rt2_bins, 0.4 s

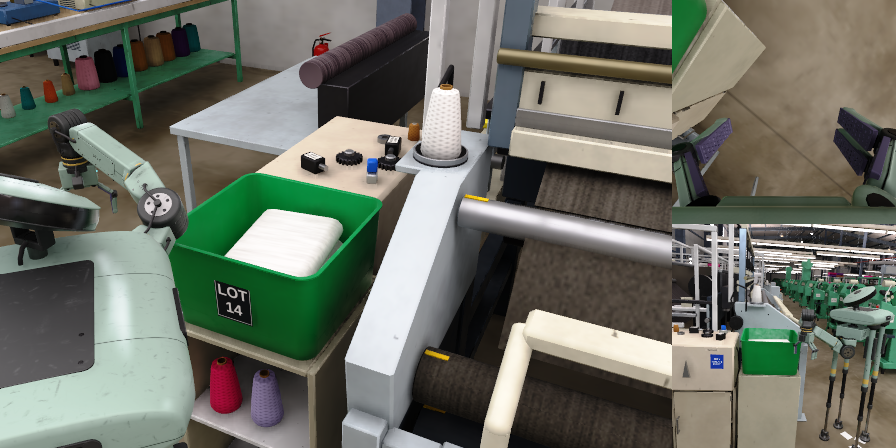R 751 -28 965, 0 0 -100, 0 100 0, 120. Camera -788 -176 1730, 82 -28 -49, -32 -95 0

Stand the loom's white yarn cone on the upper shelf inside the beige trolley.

0 128 128 160 128 128 128 0
